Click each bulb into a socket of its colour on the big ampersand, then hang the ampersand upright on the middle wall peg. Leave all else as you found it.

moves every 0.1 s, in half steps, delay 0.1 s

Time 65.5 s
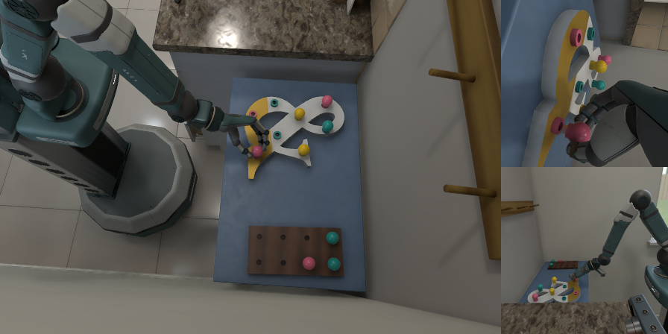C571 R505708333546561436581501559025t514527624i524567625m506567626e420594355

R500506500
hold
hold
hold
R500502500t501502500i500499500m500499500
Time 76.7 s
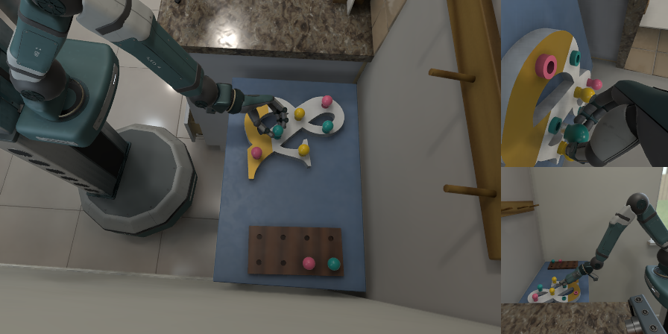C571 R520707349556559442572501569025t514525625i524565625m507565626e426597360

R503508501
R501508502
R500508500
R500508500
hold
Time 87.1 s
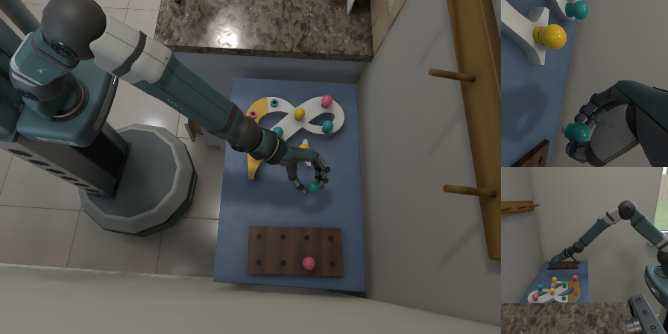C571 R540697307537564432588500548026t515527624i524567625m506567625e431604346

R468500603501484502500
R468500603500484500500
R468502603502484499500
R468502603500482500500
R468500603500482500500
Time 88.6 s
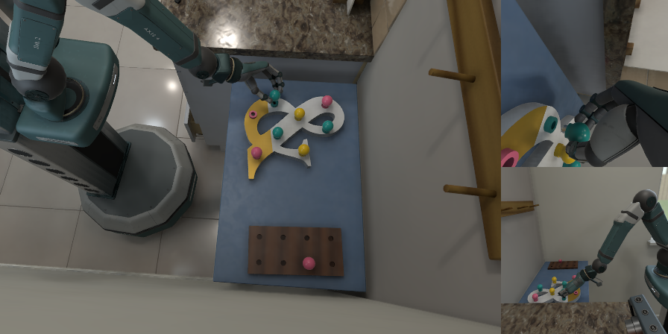C571 R518706375561564453561500580026t515527624i524567625m506567625e423595369

Rt499505499m501497499
hold
R500500500
R502504499
R501508497
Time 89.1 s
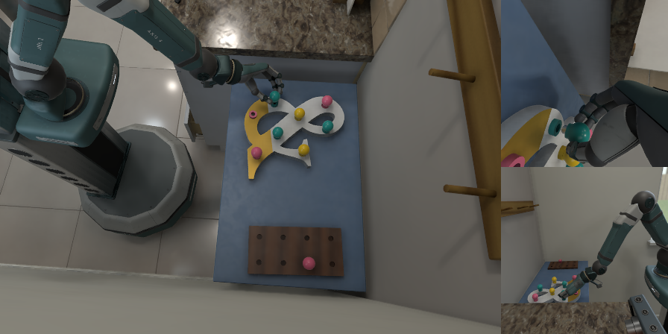C571 R518707375561564454561500580026t514527624i524567625m507567625e424596369

R501510497
R502510499
R502508499
R500506500
hold
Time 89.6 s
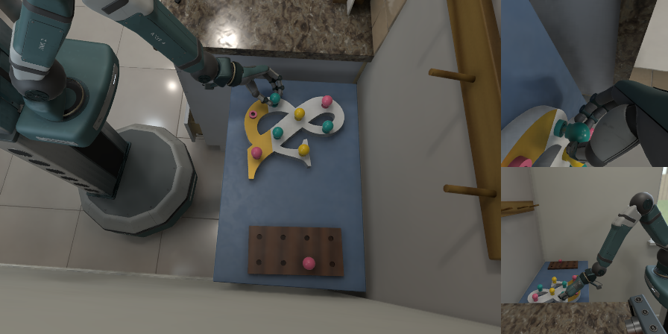C571 R519709375561564453561500579026t514527624i524567625m507567625e425597369

hold
hold
R500502500t500503499m500498499
Rt501500500i500499500m500499500
R500502500t500498500i500502500m500502500
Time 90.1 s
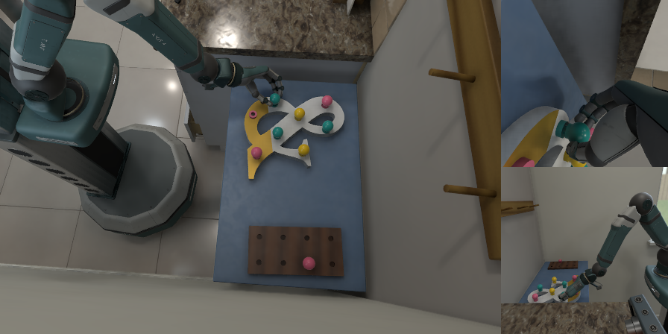C571 R519710375561564453561500579026t514526624i524567625m507568625e426597369

R499502498t500496500i500505500m500504500
Rm500504500
R500502500t500497500m500504500
hold
hold
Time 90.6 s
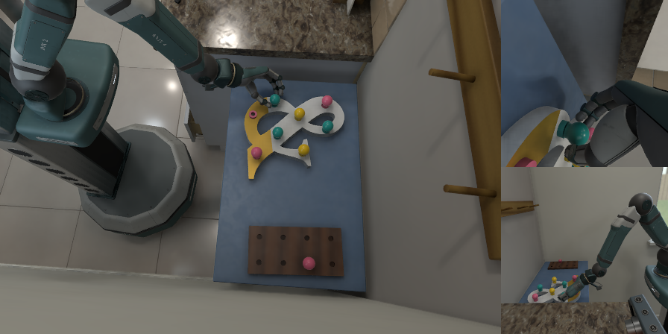C571 R519710375561564453561500579035t514522624i524572625m507573625e426598369

R499486503507504506500
R500474504516510510500t501501500i500501500m499499499
R501466502519514513500t501505499i499499500m499497499
R504466498522518514500t500504500i500497500m500495500
R506474495523520516500t500510501i500489501m500489501
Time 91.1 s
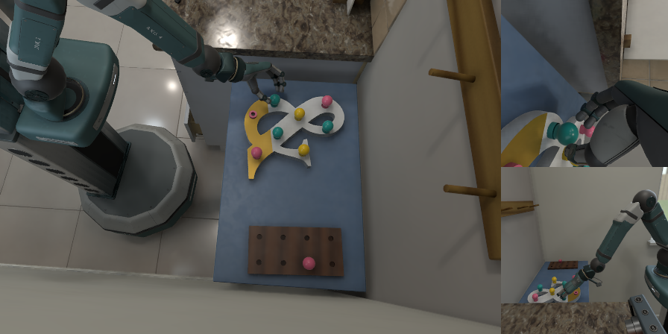C571 R518705376552574457567496574032t515524624i524572625m506571625e422595369

R506482495523520516500t500509501i500489501m500489501
R507490497522520514500t500510500i500488500m500489500
R509494496522522514500t501509497i499495498m500495498
R508498494520522515500t500503500i500496500m500497500
R506498495520522515500t500506498i499496499m500496498
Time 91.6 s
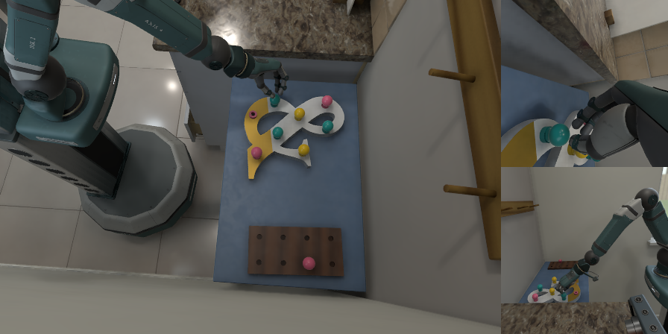C571 R520702375532588465581493558005t516538623i523558625m506557625e420593367

R505498496520522515500t501514495i498491497m499492497
R505500496520524515500t500502499i500498499m500498499
R505504496519524513500t501505498i500497499m500497499
R503506497519524513500t500494502i501503501m500503502
R503508497517524514500t500499501i500501500m500501501
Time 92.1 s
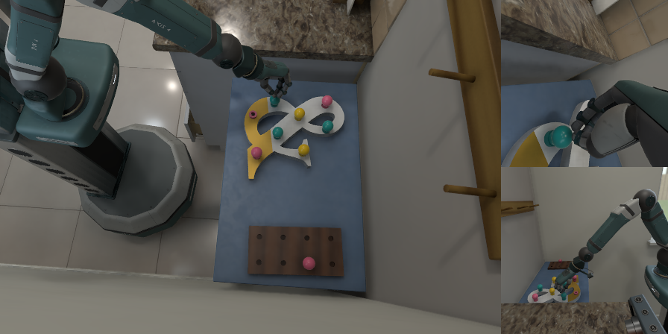C571 R520703374513597478592496538000t516543622i523553624m506553623e421594367

R503512497517522512500t500497502i500501501m500502501
R502516499510514508500t499496502i500502501m500502501
R498520501
R497528499t500497501
R497536499500500500500
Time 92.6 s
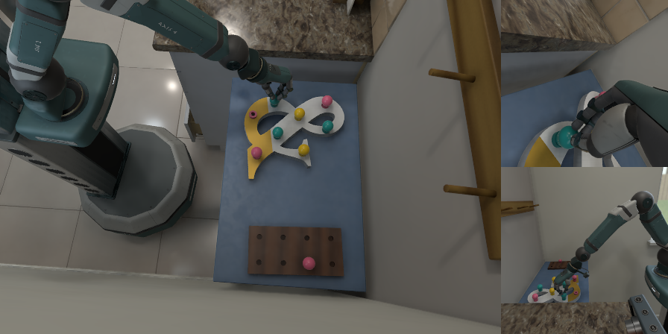C571 R520705374504599486597500525004t514537624i523556625m506555625e424596366

R496538500m501502501
R495544498t502500500
R496544500i501500500m501502502
hold
Rt502503500i500499500m500502502
R494544501t502507498i499498499m500500501
R494540501
R496524500
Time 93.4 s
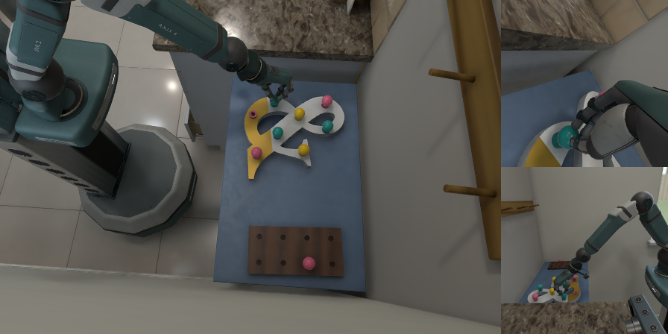C571 R520706374505599487597498525005t514536624i524556625m506555623e425596366

R498504501m500500501
R500482500t501500499i500502500m500504501
R500464496t501490501i501511501m500512501
R502458475493494494500t500481501i500516501m500516501
R502468451486492489500t500484501i500514500m500513501
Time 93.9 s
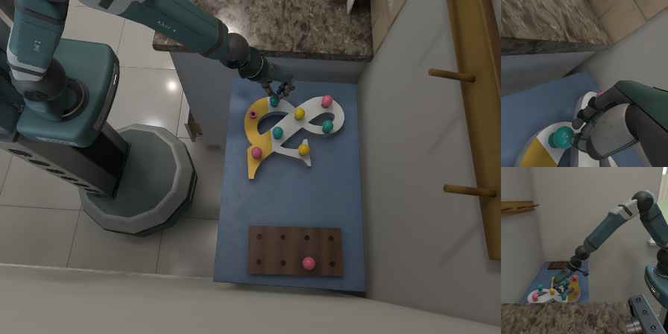C571 R520702374503599486597500525009t515536623i524560625m506561625e422595366

R508484426485494487500
R511498409484498490500t500496500
R514504401482500490500
R515504399482500490500
R515504399482502490500
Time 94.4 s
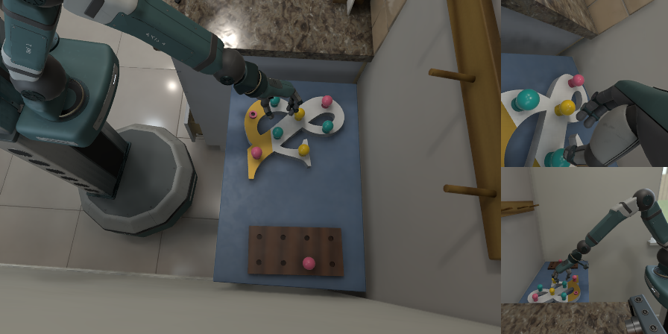C571 R523698354514595473596494529039t515520624i524574625m506574626e420593360

R514504399483502492500
R514504399481502493500
R514504399481500493500
R515504399480500494500
R515504399480500494500
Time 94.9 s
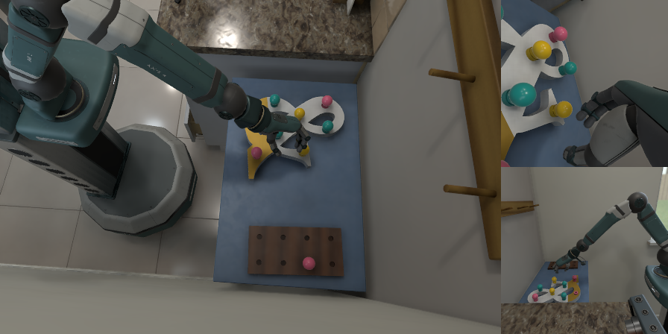C571 R527699327520588458595492529039t515520624i524574625m506574626e424596352

R514502399480500494500
R514504401480500494500
R514504401478500495500
R514504399479500497500
R514508401477500497500
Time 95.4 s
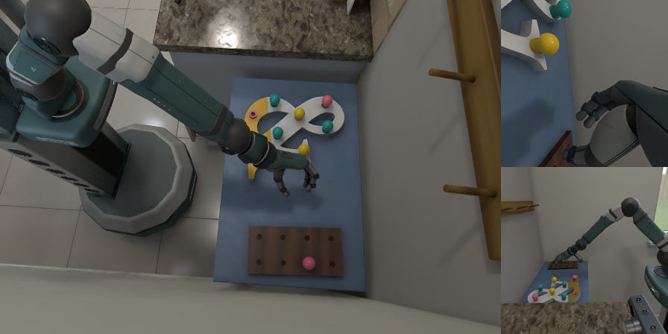C571 R532699300524578442595493530039t515520624i524574625m506574626e429602343

R515512403477500497500
R513518408477500497500
R512524415478498499500
R508524435480498500500
R505518458487498500500
